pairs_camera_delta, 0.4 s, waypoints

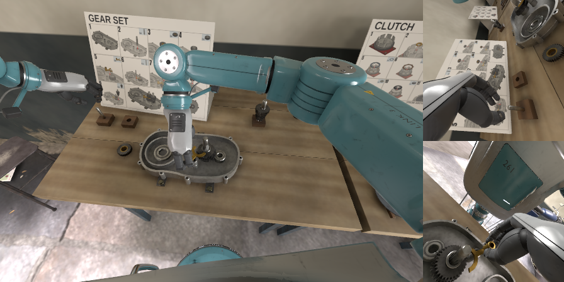R -61 45 447, 2 60 80, -5 80 -60, 9, tips 15 35 124, 24 60 126, 6 59 125. L -383 -130 546, -10 23 97, -90 40 -19, 23, tips 15 -28 125, 23 -65 125, 6 -66 125. Base. Head -6 55. Camera 479, 0 -57 -82

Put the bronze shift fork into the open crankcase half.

R: position x=+0 y=+0 z=+3 rotation rx=+0.3 ry=+3.1 rz=+4.4 grip=-9 thumb thumb_x=+2 thumb_y=+12 thumb_z=-3 index index_x=-1 index_y=-7 index_z=-2 middle middle_x=+0 middle_y=-5 middle_z=-2 | L: position x=+0 y=+0 z=+0 grip=+1 thumb thumb_x=+0 thumb_y=+0 thumb_z=+0 index index_x=+0 index_y=+0 index_z=+0 middle middle_x=+0 middle_y=+0 middle_z=+0 | base forward=+0 left=+0 turn_left=+0.0 | head pan=+0.1 tilt=-0.1
